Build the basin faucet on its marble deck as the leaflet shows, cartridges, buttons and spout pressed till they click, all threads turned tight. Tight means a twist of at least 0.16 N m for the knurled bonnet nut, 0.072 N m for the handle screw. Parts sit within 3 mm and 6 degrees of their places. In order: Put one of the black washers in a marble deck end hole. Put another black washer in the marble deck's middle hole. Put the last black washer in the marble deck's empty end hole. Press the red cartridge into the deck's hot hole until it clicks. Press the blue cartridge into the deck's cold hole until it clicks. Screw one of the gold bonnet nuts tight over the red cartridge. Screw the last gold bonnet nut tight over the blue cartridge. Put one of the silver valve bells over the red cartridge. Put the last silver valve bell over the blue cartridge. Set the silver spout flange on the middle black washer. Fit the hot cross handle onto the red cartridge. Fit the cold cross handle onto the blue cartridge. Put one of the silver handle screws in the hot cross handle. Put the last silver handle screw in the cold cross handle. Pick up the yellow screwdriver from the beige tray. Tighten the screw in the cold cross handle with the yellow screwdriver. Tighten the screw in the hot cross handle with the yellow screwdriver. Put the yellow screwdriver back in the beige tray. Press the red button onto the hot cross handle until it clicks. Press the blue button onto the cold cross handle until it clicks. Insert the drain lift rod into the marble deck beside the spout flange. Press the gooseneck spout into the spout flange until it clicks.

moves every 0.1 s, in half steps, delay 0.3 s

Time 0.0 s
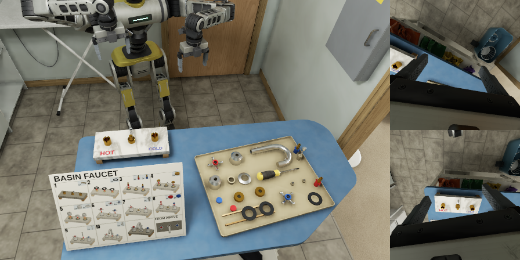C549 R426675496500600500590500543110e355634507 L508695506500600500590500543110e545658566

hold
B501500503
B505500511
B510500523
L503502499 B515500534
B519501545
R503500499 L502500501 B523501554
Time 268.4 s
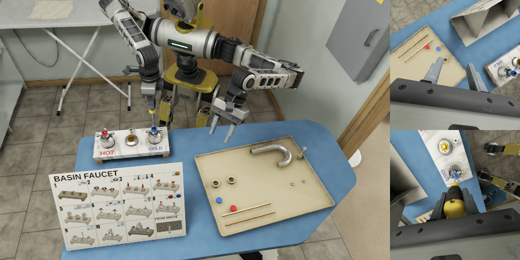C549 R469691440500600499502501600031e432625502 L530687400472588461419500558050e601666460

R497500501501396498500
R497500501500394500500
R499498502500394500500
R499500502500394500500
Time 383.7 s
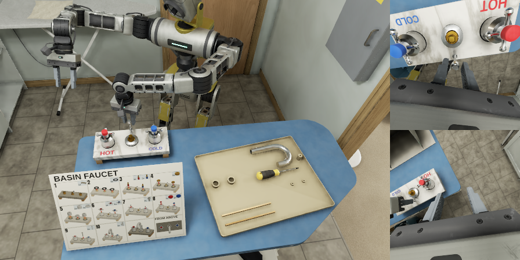C549 R383687457494588452401500512050e373663551 L441726448499600500403500524028e514666449

L529440495500490500500
L558442490500480500500
L583470483500470500500
L599500482501464498503e594484470
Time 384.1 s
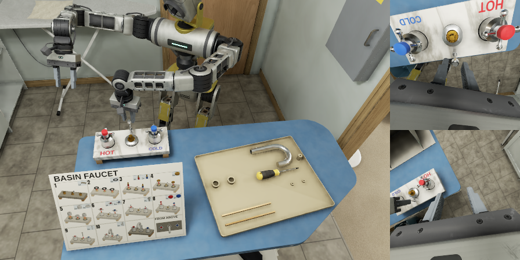C549 R383687457495588452401500512050e373663551 L442721448499600500403500523028e514663449

L603516481503462499500e599492473
L605518482503462499500
L605520482501462498500
L605520482500462500500
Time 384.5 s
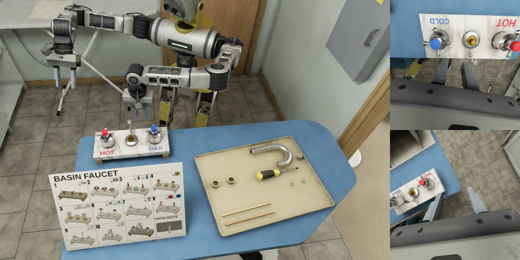C549 R383688457495588452401500512050e373664551 L458714445499600499400500503031e531657444

L603520481500462500500
L605520482501462498503
L604518479501462498500
L603518481501462498500
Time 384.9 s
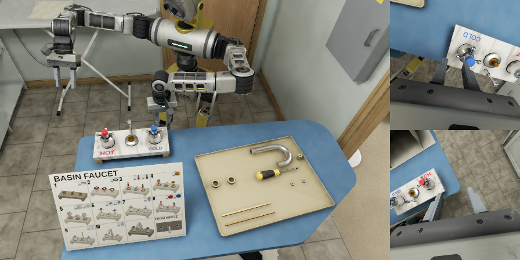C549 R383687457495588452401500512050e373663551 L481718441499600499403499474031e553658441

L603518481501462498500
L605518482501462498500
L605518482500462500500e590516546
L603518481500464500503e588514554
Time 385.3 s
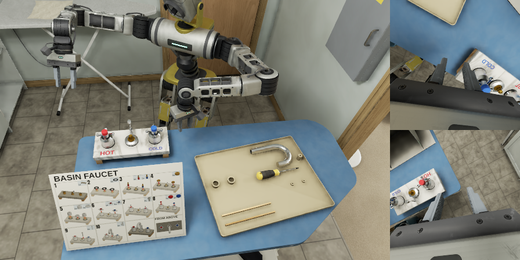C549 R383687457495588452401500512050e373664551 L504722438499600500415499448034e575661445

L603518481501464498500
L603518481501462498500
L603518481501462498500
L603518481500462500500
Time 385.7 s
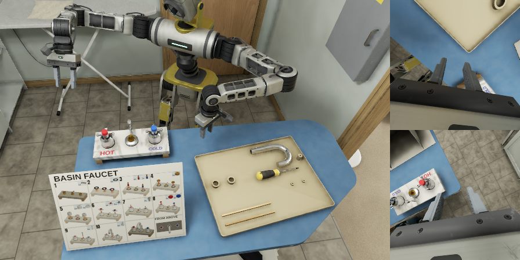C549 R383687457495588452401500512050e373664551 L524725435499600500431499428036e595665455

L603518481500462500500
L605518482501462498503
L605518482501462498500
L603518481500462500500
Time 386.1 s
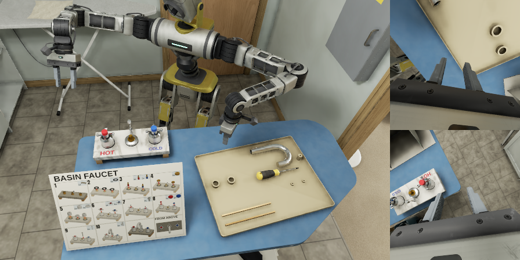C549 R383687457495588452401500512050e373664551 L546729431500600500453500411037e610671469

L603518481500464500500
L603518481499464497500
L603518481499462497500
L601516480500462500500
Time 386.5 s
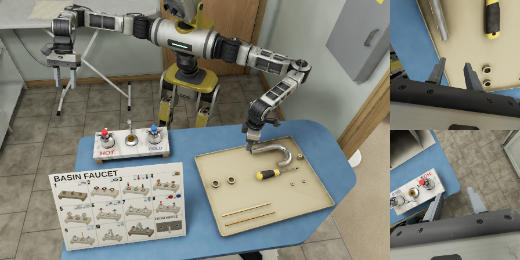C549 R383687457495588452401500512050e373664551 L572734427499600500484500401040e618676482

L599516482500464500500e504510520
L592518484501466498500e503510511
L567520488499476497500
L540520492499486497500
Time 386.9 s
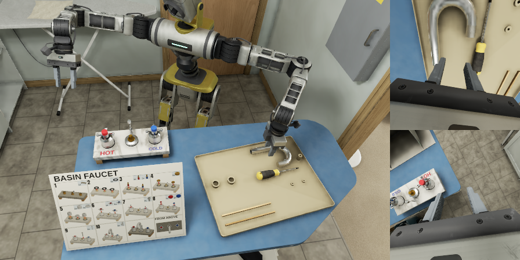C549 R383687457495588452401500512050e373664551 L594738423499600500513500401040e621678490

L518512497
L503504499500498500500
hold
hold
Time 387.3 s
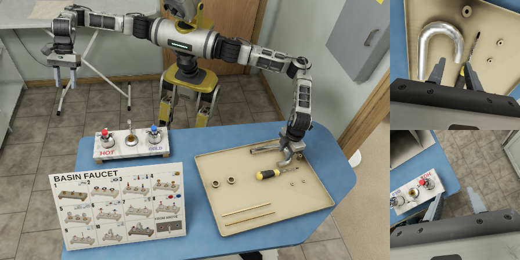C549 R383687457494588452401500512050e373664551 L609742421500600500531500405040e621679492

L497516495500504500500
L495532488500506500500
L495542490500506500500
L496542492500504500500
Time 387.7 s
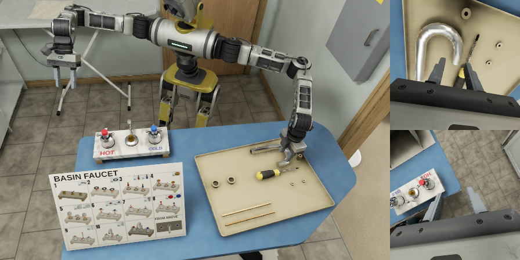C549 R383687457494588452401500512050e373664551 L610742421500600500532500405040e621679491

L499542497
L499538497
L498528499
L500518500
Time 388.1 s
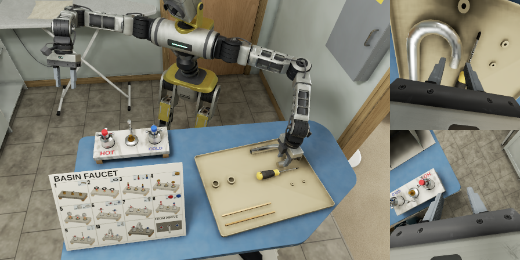C549 R383687457494588452401500512050e373664551 L609749419500600500529500404040e620678488

L500508500
L500502500
hold
L500500500500502500460
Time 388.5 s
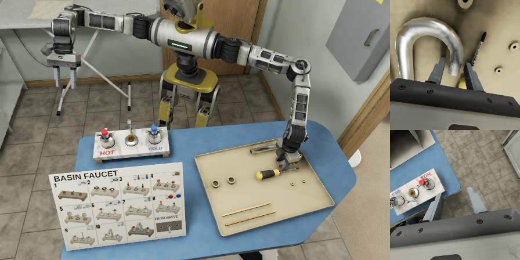C549 R383687457494588452401500512050e373664551 L609757418500600500528500404040e619678485

hold
hold
hold
hold
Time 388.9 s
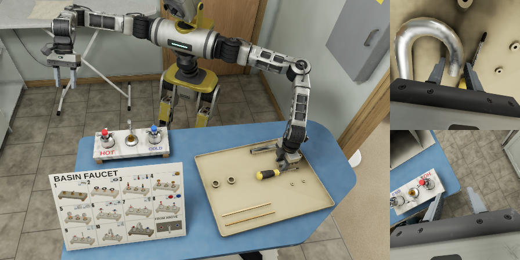C549 R383687457494588452401500512050e373664551 L609757418500600500528500404038e619678485

hold
L500476500
L498448499
L488420505499508502500
L472404510497522503500
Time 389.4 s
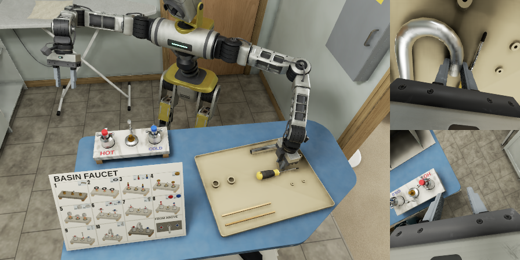C549 R383687457494588452401500512050e373664551 L609757419500600500527500404024e619678485

L451410515494540504500
L430426521494554504500e503510516
L420438525494562506500
L418442526493566508500
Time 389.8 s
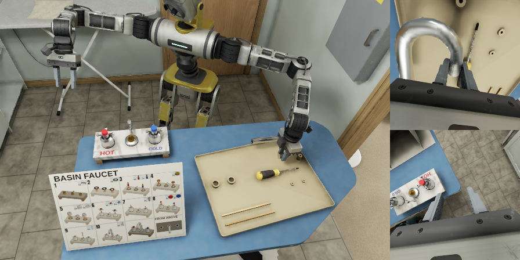C549 R383687457494588452401500512050e373664551 L606742419499600498520498402024e621678491

L417446528493566508500
L417446528494564506500
L416444525494564506500
R503498499 L416444525493564508500
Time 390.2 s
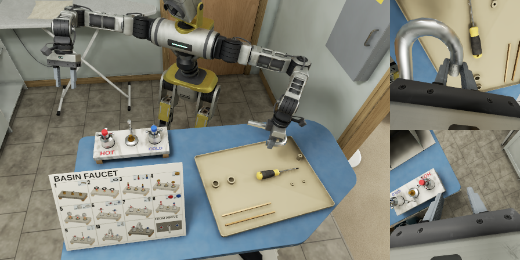C549 R383687457494588452401500512050e373664551 L588726425492599493470491405024e622680494

R519492494502498492500 L417444528491564508500
R540482488507496485500e505482472 L419444528489564507500
R561472480509492478500e509472461 L417444528487564506500
R578464473509488471500 L418444526485564506500
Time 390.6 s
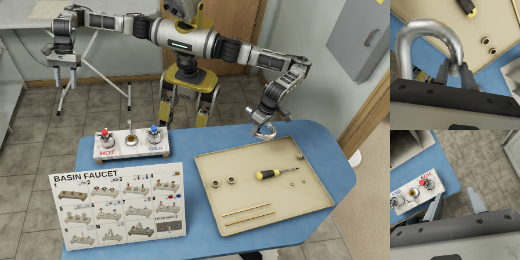C549 R384687457495588452401501512050e373664550 L569715430483598493430483431024e621678491

R585460471512488470500 L420444526484564505500
R587458472512488468500 L419444528484562503500
R587458472511488468500 L417444528482562505500
R587458472511488468500 L418442526482562505500e470458457
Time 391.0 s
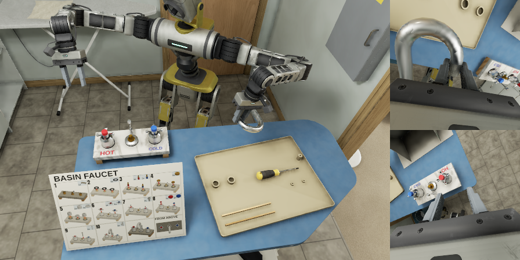C549 R398680453514590459402518506050e375659542 L551703436475597493407474474024e618674484

R587456472512486468500 L420442526480562504500e464452457
R587454472512486468500 L420442526477560505500e461452460
R587456472511488468500 L420444526477560505500e458454461
R585456471511488468500 L418444526475560506500e454454462
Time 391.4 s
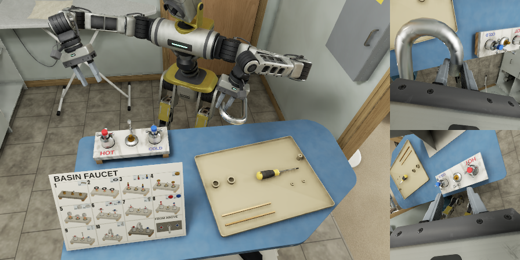C549 R418671447539587470409540500050e380654528 L533691441469595493407471523024e613667474

R585454471511488468500 L418444526475560506500e452454466
R585454471511488468500 L419444528475560506500
R585454473510488470500 L420442526474558508500
R585452473510488470500 L420444526474558508500
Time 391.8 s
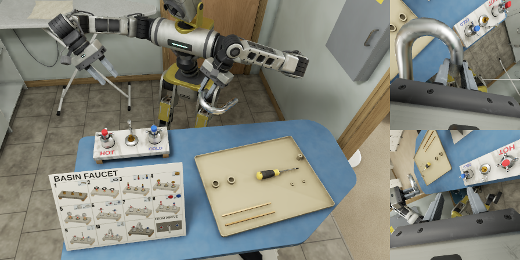C549 R436661441561578483421561496050e388652515 L515679447461592492430476567024e604657465

R583454472512488468500 L422446527475558506500
R576458474512490470500 L428448527475554506500
R559466481507492477500 L445460520481542506500
R540476488505494485500 L464472514488528505500
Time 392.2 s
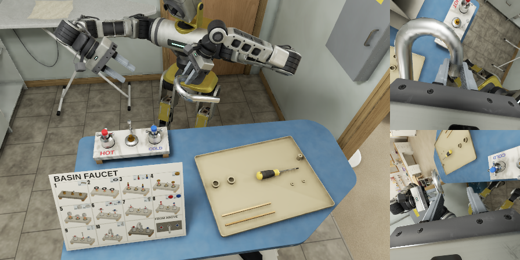C549 R455651435578562496437578496050e400650502 L498667453454589495468489594024e591648458

R521488494 L481486506493512502500
hold
hold
hold
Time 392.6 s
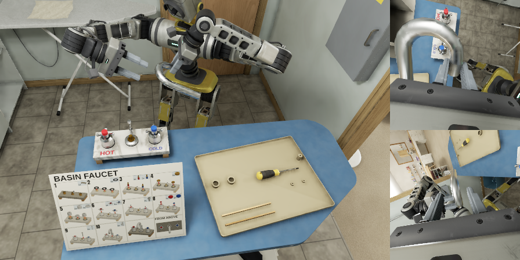C549 R467645432586550504450587498050e412650493 L487660456450587498496500600024e580643453

R519512500
R537524502499500497500 L500498500497500501500
R548530501
R550530502
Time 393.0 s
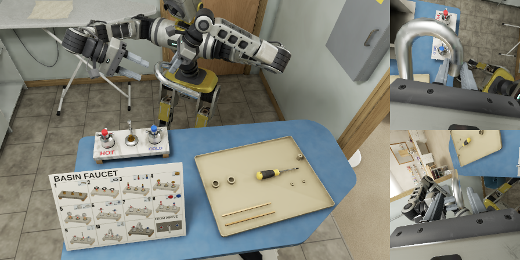C549 R467645431587550504450587498050e412650493 L487660456450587498495500600024e579642453

R554532503 L502496501
R554532503
R548528501
R540522500
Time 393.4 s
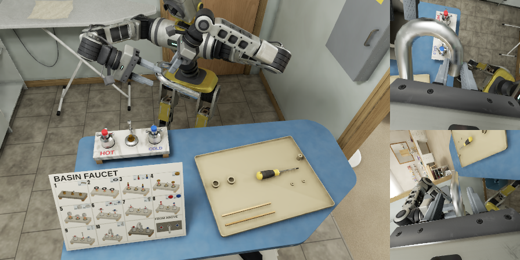C549 R478651432587549504451587498050e411654493 L487660456450587497495501600024e579643453

R531516502
R525514502
R515508501
hold
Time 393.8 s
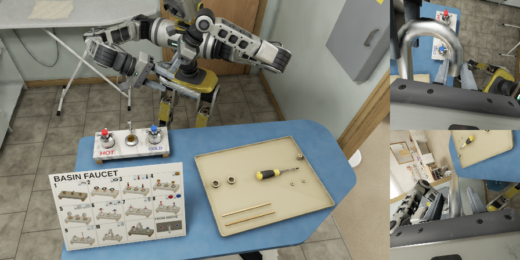C549 R488657432587549504451587498050e412657491 L487659456450587497495500600024e579642453

R500500500
R500500500500502500494
hold
hold
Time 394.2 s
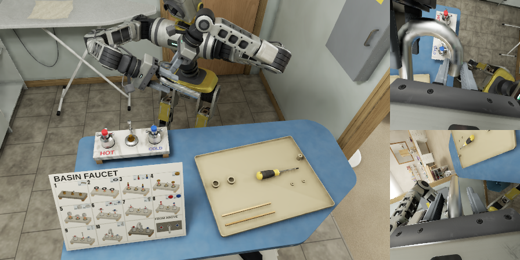C549 R490658433587549504451587498050e412658490 L487659456450587497495500600024e579642453

hold
R499500502500500500460
R499500502500500500460
R500500500500498500490
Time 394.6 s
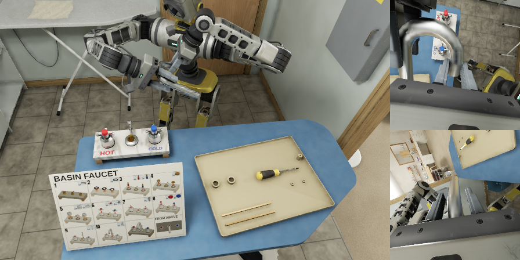C549 R490658432587549503451587498044e412658491 L487659456450587497495500600024e579642453

R500500500500498500490
R500500500500500500490
hold
L500498500
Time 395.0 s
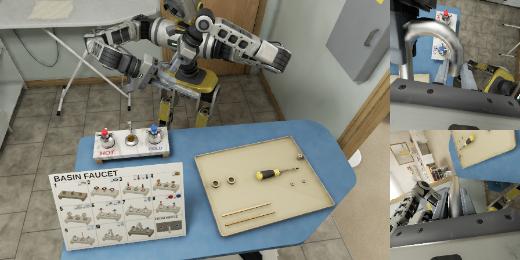C549 R490658433587549503451587498025e412658491 L487659456450587497495500600024e579642453

hold
hold
L500500500500500500526
hold
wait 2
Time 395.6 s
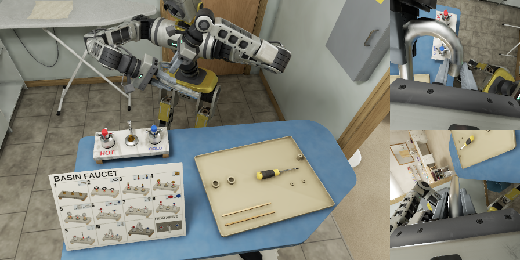C549 R490658432587549503451587498025e412658491 L487659456450587497495500600024e579642453

R499496502
hold
L506490500
L518470502
L533454494500498500500
L548450482500492500500e527490519
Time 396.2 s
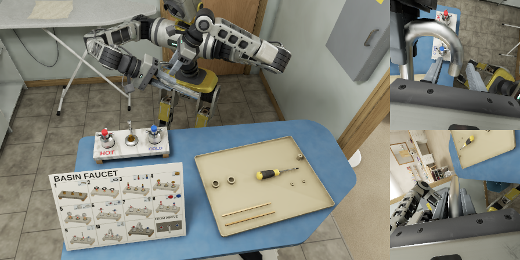C549 R490658433587549503451587498025e412658491 L487659456450587497495500600050e579643453

R497502501495494503500 L555474461500482500500
R491508501485486506500 L551518439501472498500
R485516501476476509500 L548550423501466498500
R476524503467464510500 L546558418500466500500
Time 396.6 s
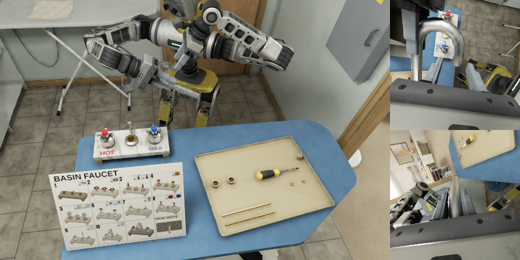C549 R490658433587549503451587498025e412658491 L493651455450587496493500600050e583641456

R473528506462458513500 L547556421500464500500
R471530505462456515500 L549554421501464498500
R469532505462454515500 L548556423501464498500
R469532505462452513500 L549556421501464498500
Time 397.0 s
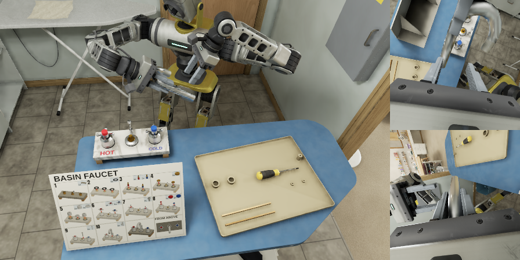C549 R487662433583555509449582473025e414659489 L504658440453587485470500595050e592648458

R469532505462452513500 L549556421501466498500e523522512
R469530505462452513500 L547554421500466500500
R469530505462450513500 L548552423498464499500
R470530503465450512500 L547554427499466497500
